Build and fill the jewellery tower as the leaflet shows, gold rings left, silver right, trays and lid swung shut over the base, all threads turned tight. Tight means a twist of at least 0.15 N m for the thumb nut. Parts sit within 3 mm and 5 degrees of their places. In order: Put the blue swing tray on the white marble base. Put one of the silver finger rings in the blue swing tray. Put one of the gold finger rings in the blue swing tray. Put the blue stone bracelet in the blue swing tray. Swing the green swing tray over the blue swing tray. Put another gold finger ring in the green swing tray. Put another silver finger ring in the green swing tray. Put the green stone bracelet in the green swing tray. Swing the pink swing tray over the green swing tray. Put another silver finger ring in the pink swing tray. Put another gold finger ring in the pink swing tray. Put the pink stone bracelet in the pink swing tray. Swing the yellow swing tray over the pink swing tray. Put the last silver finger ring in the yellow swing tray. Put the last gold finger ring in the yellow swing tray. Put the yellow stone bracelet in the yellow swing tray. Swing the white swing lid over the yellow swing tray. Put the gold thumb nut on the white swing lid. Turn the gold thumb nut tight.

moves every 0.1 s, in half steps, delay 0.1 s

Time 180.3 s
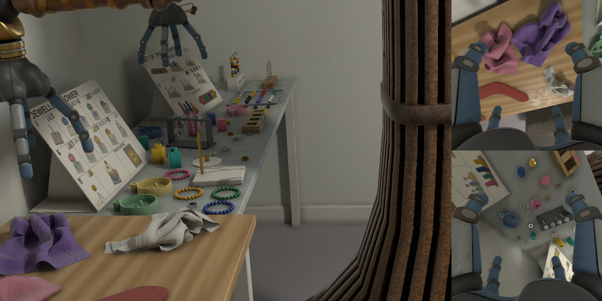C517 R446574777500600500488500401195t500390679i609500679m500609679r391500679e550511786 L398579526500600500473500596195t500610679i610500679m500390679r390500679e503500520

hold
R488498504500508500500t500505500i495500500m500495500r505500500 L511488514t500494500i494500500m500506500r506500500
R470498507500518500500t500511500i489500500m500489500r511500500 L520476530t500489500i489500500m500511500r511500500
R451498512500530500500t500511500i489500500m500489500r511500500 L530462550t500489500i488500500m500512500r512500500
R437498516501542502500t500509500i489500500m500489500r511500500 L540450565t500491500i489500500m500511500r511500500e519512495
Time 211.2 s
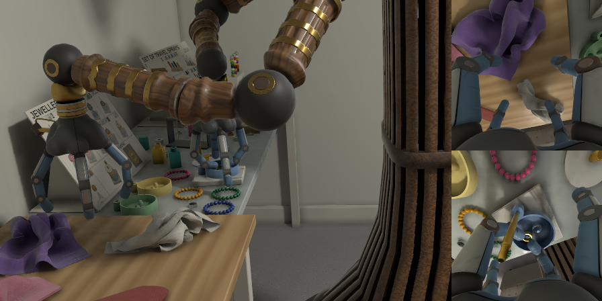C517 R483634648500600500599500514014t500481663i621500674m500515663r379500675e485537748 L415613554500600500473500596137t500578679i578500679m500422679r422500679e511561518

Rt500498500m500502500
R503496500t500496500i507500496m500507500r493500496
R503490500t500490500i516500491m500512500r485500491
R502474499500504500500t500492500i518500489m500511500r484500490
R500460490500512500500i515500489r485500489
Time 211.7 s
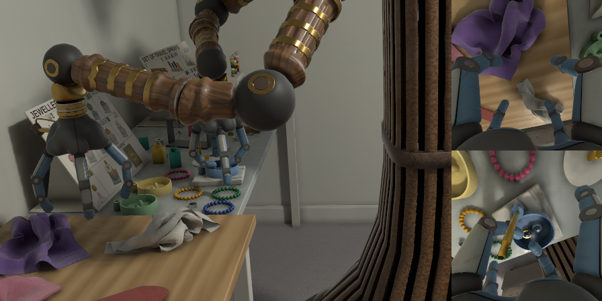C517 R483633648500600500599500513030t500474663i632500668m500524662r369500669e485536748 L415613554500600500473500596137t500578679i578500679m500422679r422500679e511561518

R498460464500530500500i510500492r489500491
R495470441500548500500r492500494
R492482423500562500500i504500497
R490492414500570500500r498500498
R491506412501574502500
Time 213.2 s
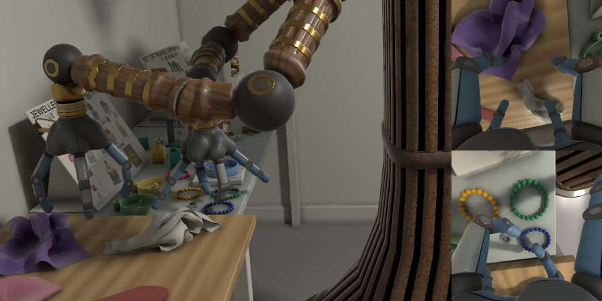C517 R478638603500600501541501409038t500471663i646500658m500528663r354500657e490559706 L415613554500600500473500596137t500578679i578500679m500422679r422500679e511561519

hold
hold
R502508503t500505500m500495500
R501518504500502500500
R501520504t500505500m500495500
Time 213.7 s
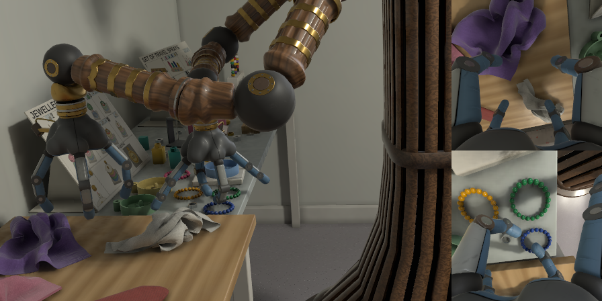C517 R478640604500600500541500409033t500474663i646500658m500526663r354500657e490559707 L415613554500600500473500596137t500578679i578500679m500422679r422500679e511561519

R502516503t500505500m500495500
R504512502t500505500m500495500
R501506502t500505500m500495500
R501502502t500505500m500495500
Rt500505500m500495500
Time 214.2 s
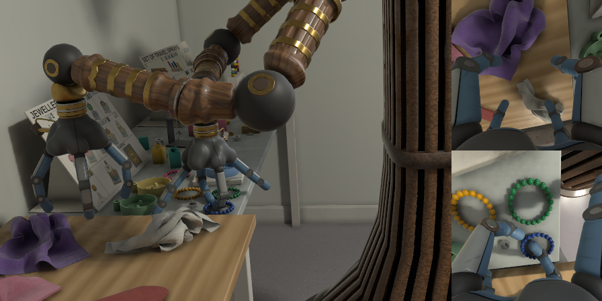C517 R478643604500600500540500409016t500482663i646500658m500518663r354500657e491561707 L415613554500600500473500596137t500578679i578500679m500422679r422500679e511561519

Rt500505500m500495500
Rt500505500m500495500
Rt500505500m500495500
Rt500505500m500495500
Rt500500499m500499499
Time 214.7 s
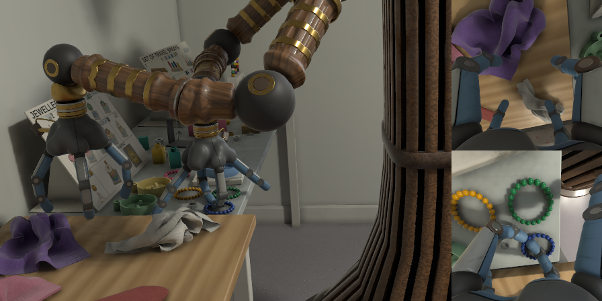C517 R478643604500600500540500409003t500489664i646500658m500512664r354500657e491561707 L415613554500600500473500596137t500578679i578500679m500422679r422500679e511561519

Rt500502497i498500501m500496496r502500502
Rt500503497i494500505m500495495r506500505
R501496502t500503498i492500506r508500506 L507498512500508500500
R501490502i492500506r508500506 L512500529500518500500
R502476506500502500500i492500506m500496498r508500506 L518502554500534500500
R505462514500506500500i492500505r507500505 L525504576500548500500e488498507
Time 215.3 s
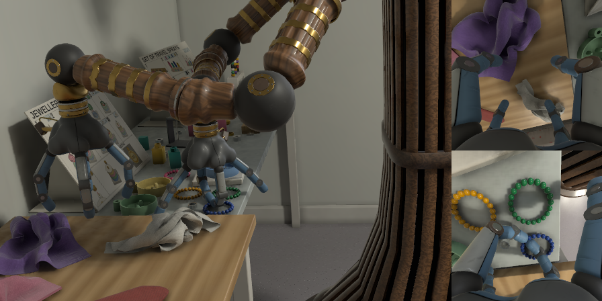C517 R478643604500600500540500409002t500490662i638500664m500511662r362500663e491560707 L416613556500600500480500598137t500578679i578500679m500422679r422500679e511562519

R508446534503514500500i492500505r508500505 L532504591498558501500e483494508
R512432559506524501500i492500505r508500505 L535506599500566500500e478494511
R515426579508532501500i493500504r506500504e498492557 L536508603502568499500e475494517
R519428594511538502500i493500504r505500503e503494563 L535512602502566499500e472494519
R520430598511542502500r505500503e487466568 L534522597500564500500e471496522
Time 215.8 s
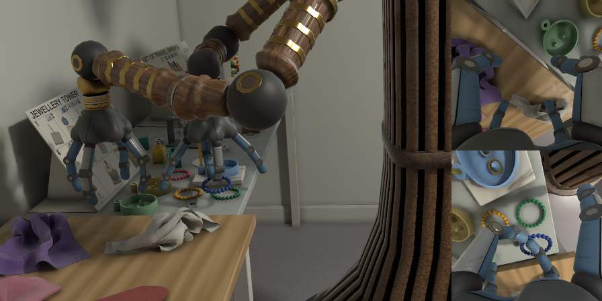C517 R480628616499600503524503403001t500490662i626500672m500511663r373500671e491559717 L423616581500600500535500594137t500578679i578500679m500422679r422500679e507561521

R518430599512542499500e459420572 L533536593500560500500e472498526
R516428601513542497500r503500502e455402572 L529542581502552499500e475502527
R518430599512542496500e476424571 L523542563502542499500e481504525
R519446594511540494500e487434568 L516532541502528499500
R517468588511536494500e487428563 L511522524501516502500
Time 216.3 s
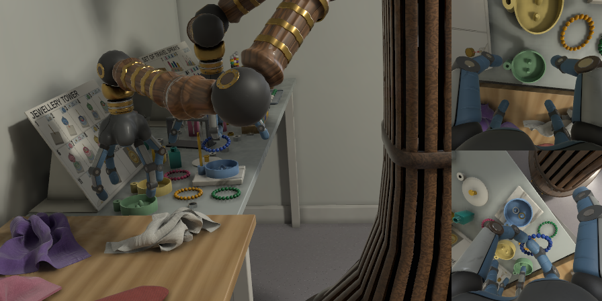C517 R484609643501599512485512402001t500490662i622500674m500511663r378500674e484543738 L431625603500600499577500563137t500578679i578500679m500422679r422500679e501561527

R512516569509528496500e499458548 L506512511501506502500
R508564544506518495500e516506528
R507586525505510496500e521532511
R504580512502506499500e517532502
R502560506
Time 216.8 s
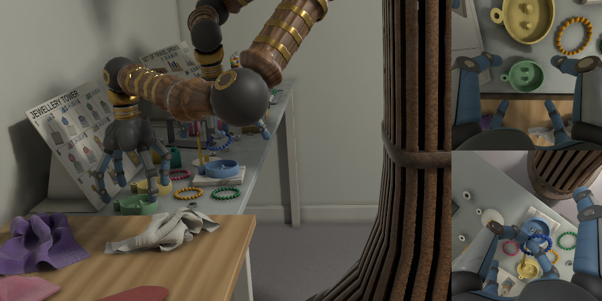C517 R487619659507598518463519409001t500490662i622500674m500511663r378500674e487539749 L432629607500600500582500557137t500578679i578500679m500422679r422500679e501561528

R502538503
R502518503
hold
hold
hold
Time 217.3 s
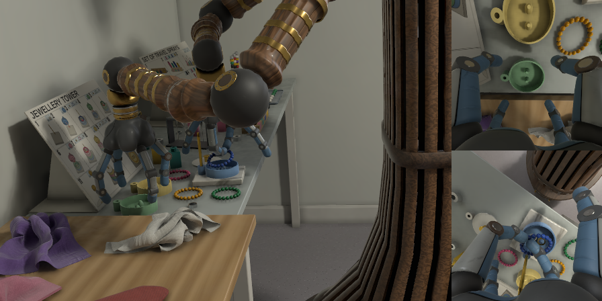C517 R487626659507598518462519409001t500490662i622500674m500511663r378500674e488542749 L432629607500600500582500558137t500578679i578500679m500422679r422500679e501561528

hold
R500512497 L502518503500502500500t500497500i496500500m500504500r504500500
R499526496 L504534505500504500500t500491500i490500500m500510500r510500500
R500528497 L504538505t500489500i488500500m500512500r512500500
R502520499 L502534503t500489499i488500500m500512500r512500500
R503512500 L501524502t500489499i488500500m500512500r512500500
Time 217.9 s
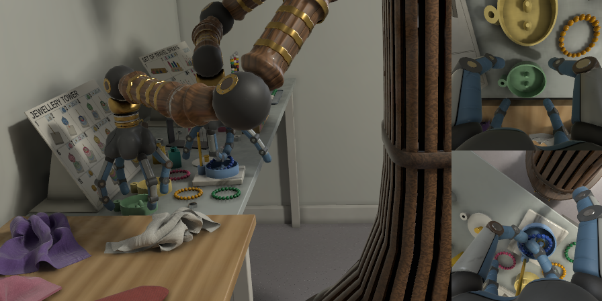C517 R486631658508598518462519409001t500490662i622500674m500511663r378500674e489544748 L432635607500600500583500556121t500570679i570500679m500430679r430500679e502563530

R504508502 L503512500t500488500i488500500m500512500r512500500
Lt500489500i488500500m500512500r512500500
Lt500499500i498500500m500502500r502500500
Rt500501500i501500499m500497498r499500499 L501498502t500493498i488500497m500512497r512500497
Ri505500498r495500497 Lt500482495i474500492m500526492r526500492
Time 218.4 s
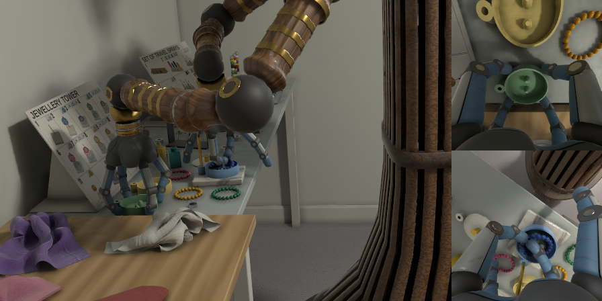C517 R487633658507598517462519409001t500490662i622500674m500511663r378500674e489545748 L432639607500600500583500556092t500556679i556500679m500445679r445500679e503565531

Ri507500497r493500496 Lt500472491i461500485m500539485r539500485
Ri506500497r493500496 Lt500473490i461500484m500538484r539500484
Ri500500499m500499499r499500500
R501498502497500502500t500500499i496500502m500499500r505500503 Lm500537485r538500485
Rt500499500i496500502m500501500 L501494502
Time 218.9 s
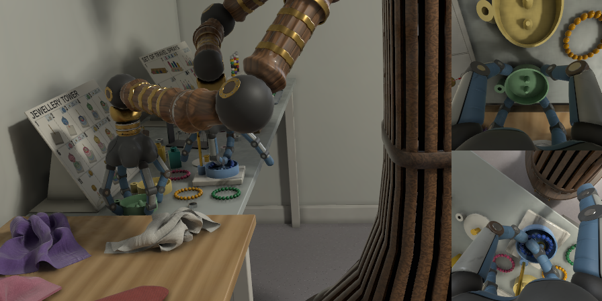C517 R487633658507598517462519409002t500490663i627500671m500511663r372500671e489545748 L432639607500600500583500556085t500553678i553500678m500448678r448500678e503565531

Rt500498500m500502500r504500502 L501490502
Rt500497500m500503499 L505480504e490490497
R503494500t500497500m500503500 L510466507e489486496
R506484505t500491500i510500494m500508500r489500493 L525450519e490490500
R510470513498500501500t500487500i515500490m500513500r484500490 L545434536500498500500e491496504
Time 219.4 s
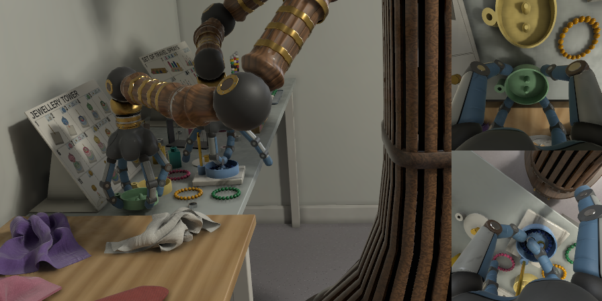C517 R487632658506598516462517409009t500486663i625500673m500514663r377500673e490545749 L433633608500600500583500556085t500552678i553500678m500448678r448500678e502563530

R516462531496500501500t500484500i515500489m500517500r485500490 L563426553500496500500e490502513
R521458557494500502500t500486502i512500491m500515502r488500491 L574426564e477488513
R511464580492500503500i508500494r492500493 L581430569499496498500e447450503
R485476592492500503500i505500496r494500495 L583430570499496498500e428426502
R454484595491500502500 L583430570500496497500e424424513
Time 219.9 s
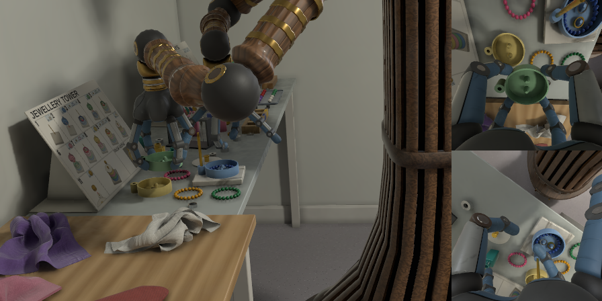C517 R489623672504599511462511408048t500466664i645500659m500533664r357500660e495539764 L451614624499600500581501559085t500552678i553500678m500448678r448500678e496559530

R435486593494500502500 L583432570e422424527
R421484588494500502500 L586442570500496497500e420424541
R412484579494500502500 L590456572500496497500e438458557
R406484574495502504500 L585476569e454482565
R403484571497502502500 L572496558500498497500e459480559
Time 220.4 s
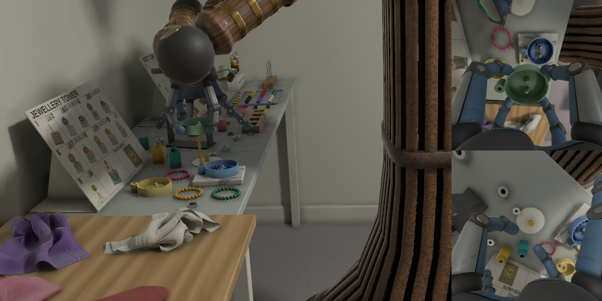C517 R465619697502600504462504408049t500465664i646500658m500534664r354500658e507527786 L476599645499600500579501562085t500552678i553500678m500448678r448500678e475540542

R403482567497500502500 L553508543e472488546
R403484561497500502500 L533512527502498499500e491504527
R412484552498500504500 L518508511
R428486540498500504500 L508502501
R446490528
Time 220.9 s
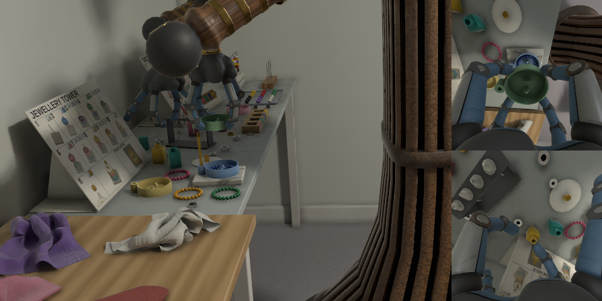C517 R440615713501600500462501407049t500465664i646500658m500534664r354500658e507521788 L484601652500600500578500563085t500552678i553500678m500448678r448500678e471539549

R466494518
R484496509500500503500e493492498
Re496496498
R502498499
hold
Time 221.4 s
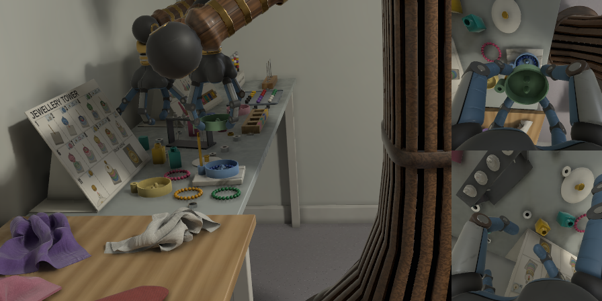C517 R435614715500600500462500407049t500465664i646500658m500534664r354500658e506520788 L484601652500600500578500563085t500552678i553500678m500448678r448500678e471540549

R502498499
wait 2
Li462499485r537502485
hold
L502500499
R502498496
hold
